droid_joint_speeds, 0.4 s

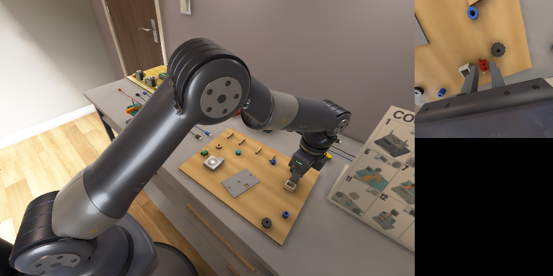R joints 32 55 55 0 70 -109, 555 -315 37, -1 0 -100, 97 -23 -1, 25. Torso joints 438. Base. Camera 99 -297 522, 60 44 -67, 59 -81 0

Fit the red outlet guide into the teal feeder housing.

[0.00, 0.01, 0.00, 0.00, -0.02, -0.01, 0.77, 0.000, 0.000, 0.000, 0.000]
